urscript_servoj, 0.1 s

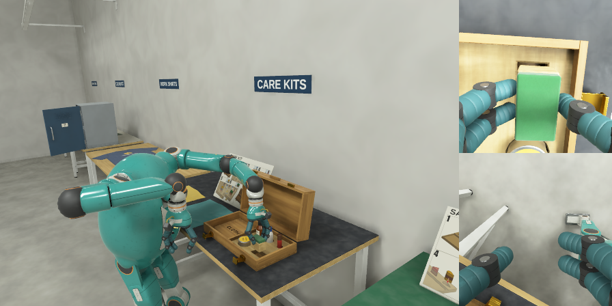R joints 80 98 -60 120 -73 91 42, 353 -359 203, 0 0 -100, -100 -1 0, 39, tips 0 -29 145, 12 28 147, -12 28 147. L joints 96 19 -74 57 -91 80 -70, 553 -59 99, 8 -13 -99, -61 -79 6, 31, tips 0 25 145, 12 -23 147, -12 -23 146. Torso joints 485. Base. Camera 833 -1225 775, -31 92 -24, 95 31 -4
servoj([1.3877, 1.7146, -1.0510, 2.0930, -1.2787, 1.5834, 0.7244]) # right
rq_move(176) # right
set_thumb([0.000, -0.029, 0.145]) # right
set_index([0.012, 0.028, 0.147]) # right
set_middle([-0.012, 0.028, 0.147]) # right
servoj([1.6684, 0.3314, -1.2840, 1.0013, -1.5833, 1.3876, -1.2302]) # left
rq_move(192) # left
set_thumb([0.000, 0.025, 0.145]) # left
set_index([0.012, -0.023, 0.147]) # left
set_middle([-0.012, -0.023, 0.146]) # left
set_torso([0.485])
set_base([0.000, 0.000, 0.0000])

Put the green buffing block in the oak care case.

servoj([1.3875, 1.7155, -1.0508, 2.0935, -1.2784, 1.5830, 0.7240]) # right
rq_move(174) # right
servoj([1.6426, 0.3258, -1.2902, 0.9950, -1.5900, 1.3644, -1.2297]) # left
rq_move(222) # left
set_thumb([0.000, 0.013, 0.142]) # left
set_index([0.012, -0.013, 0.144]) # left
set_middle([-0.012, -0.016, 0.144]) # left
